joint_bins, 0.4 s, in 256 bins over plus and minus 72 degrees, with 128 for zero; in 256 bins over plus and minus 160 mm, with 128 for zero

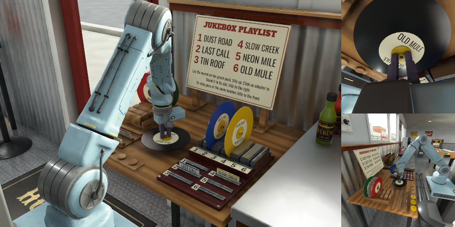R joints -4 40 22 107 -35 43 -38, 527 167 46, 1 0 -100, 93 -38 1, 13. Torso joints 498. Base. Camera -249 -560 647, 67 60 -44, 65 -76 -3

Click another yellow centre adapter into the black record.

128 125 128 128 130 131 129 22 128 128 128 128
